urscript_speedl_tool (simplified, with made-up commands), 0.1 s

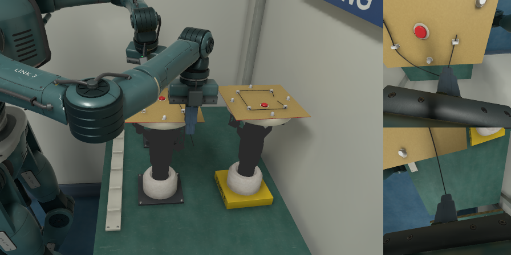R 28 440 687, 1 99 -11, 99 1 14, 0. L -101 443 958, 3 96 27, -98 -2 18, 0. Base. Camera 1505, 4 54 84, 100 -7 0

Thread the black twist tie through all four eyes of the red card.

right: speedl(in_tool([0.000, 0.000, 0.000, 0.00, 0.00, 0.00]), a=5)
right: rq_move(254)
left: speedl(in_tool([0.059, 0.015, -0.002, -0.07, 0.00, -0.27]), a=5)
left: rq_move(255)
set_base([0.000, 0.000, 0.00])
